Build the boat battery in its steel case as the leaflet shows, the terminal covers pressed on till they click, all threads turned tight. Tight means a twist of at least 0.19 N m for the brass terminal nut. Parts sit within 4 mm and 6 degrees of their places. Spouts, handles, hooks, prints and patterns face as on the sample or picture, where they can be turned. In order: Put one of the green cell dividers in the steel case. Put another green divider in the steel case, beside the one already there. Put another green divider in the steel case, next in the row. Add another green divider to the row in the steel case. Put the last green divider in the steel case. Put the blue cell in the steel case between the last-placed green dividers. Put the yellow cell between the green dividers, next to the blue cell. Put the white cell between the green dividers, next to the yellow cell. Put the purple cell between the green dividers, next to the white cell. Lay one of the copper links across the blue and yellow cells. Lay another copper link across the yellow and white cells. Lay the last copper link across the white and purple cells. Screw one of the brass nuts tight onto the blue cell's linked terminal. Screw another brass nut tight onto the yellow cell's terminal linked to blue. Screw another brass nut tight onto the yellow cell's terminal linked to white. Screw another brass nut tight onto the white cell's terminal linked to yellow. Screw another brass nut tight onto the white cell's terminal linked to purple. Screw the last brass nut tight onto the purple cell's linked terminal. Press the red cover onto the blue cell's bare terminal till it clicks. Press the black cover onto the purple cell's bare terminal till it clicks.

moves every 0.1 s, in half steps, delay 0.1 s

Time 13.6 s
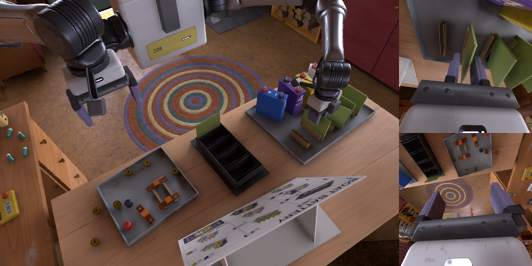C553 R443598341500600500413500451094e376570384 L578679394500600500581500558024e586614473

L505460497500502500500
L502478498
hold
hold
hold
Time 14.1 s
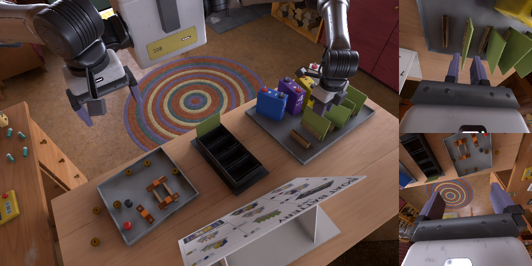C553 R443598341500600500413500451094e376570384 L579670393500600500582500557024e586611474

L500516500
L500530498
L500538498
L500538500
L500532500
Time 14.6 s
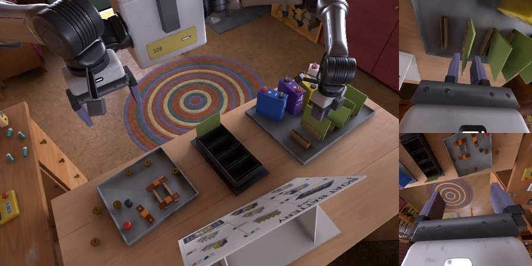C553 R443598341500600500413500451094e376570384 L579676393500600500582500557024e586614473

L500522500
L500512500
hold
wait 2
L500500500500502500476
hold
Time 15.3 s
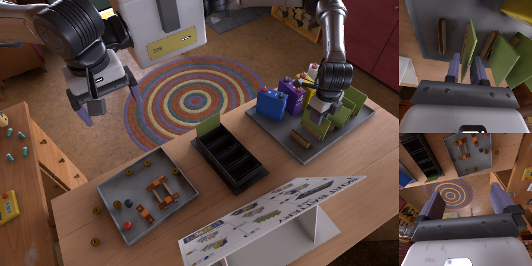C553 R443598341500600500413500451094e376570384 L579680393500600500582500557024e586616473

hold
hold
hold
hold
hold
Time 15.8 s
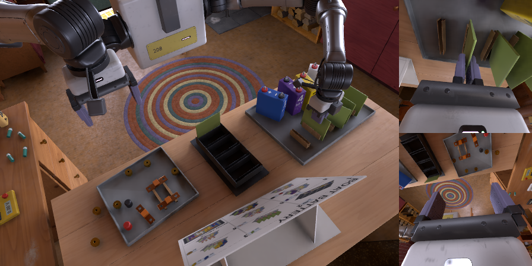C553 R443598341500600500413500451094e376570384 L579680393500600500583500556004e586616473

hold
L500486500e498486500
L498462500500498500500
L488446498500492500500
L470448495500484500500
